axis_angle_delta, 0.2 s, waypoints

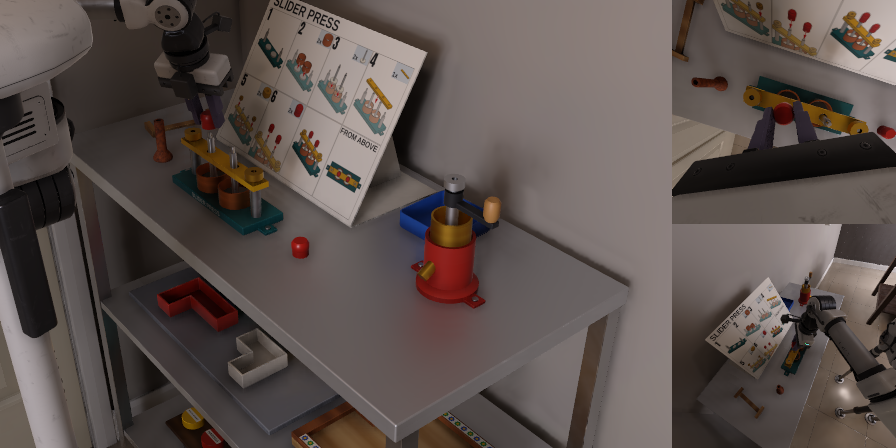R 625 55 143, 30 7 -95, 26 -97 1, 26. Base. Camera -301 -924 745, 68 52 -52, 61 -79 -1

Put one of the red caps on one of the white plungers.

position: -0.1 0.1 -0.5; rotation: 0.21 -0.57 0.79 0.5; gripper: 0.0
base: 0.0 0.0 0.0
